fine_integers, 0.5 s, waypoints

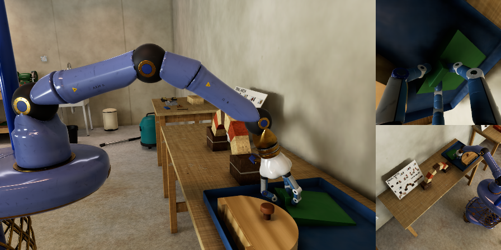R 741 -135 43, 36 -6 -93, 91 -18 36, 35, tips 0 -25 146, 22 13 146, -23 13 146. Base. Camera 338 -801 453, 17 96 -24, 98 -18 -3
74127,-13476,4284,21916,18094,3557,3487,0,-2484,14631,2207,1255,14625,-2256,1309,14637,0,0,0

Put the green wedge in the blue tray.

73272,-13293,8707,21900,18078,3583,4550,0,-3084,14631,2707,1555,14625,-2656,1509,14637,-2,5,0
